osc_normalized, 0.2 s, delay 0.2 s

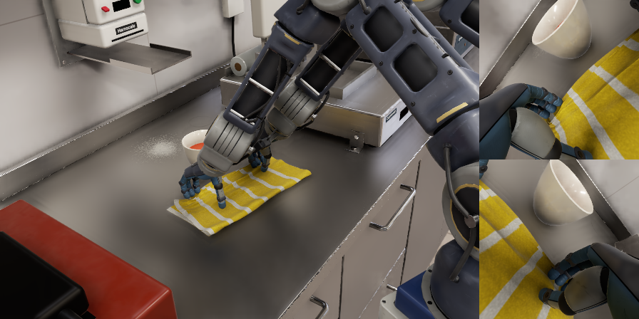R 788 111 13, 1 1 -100, 98 18 1, 15, tips 13 26 104, 18 51 105, 3 54 104, -10 48 102. L 744 271 15, 0 -4 -100, -96 -29 1, 69, tips 13 1 105, 18 -80 105, 3 -80 105, -11 -80 102. Camera -10 592 594, 75 -41 -52, -51 -86 -7

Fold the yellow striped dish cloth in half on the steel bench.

[0.000, 0.001, 0.000, 0.000, 0.000, 0.000, 0.61, 0.000, 0.000, 0.000, 0.000, 0.000, 0.000, 0.000, -0.007, 0.006, 0.000, 0.000, 0.000, -0.019, 0.000, -0.004, -0.002, -0.002, -0.034, -0.96, 0.000, 0.018, 0.000, 0.000, -0.014, 0.000, 0.001, -0.020, -0.001, 0.000, -0.007, 0.000]
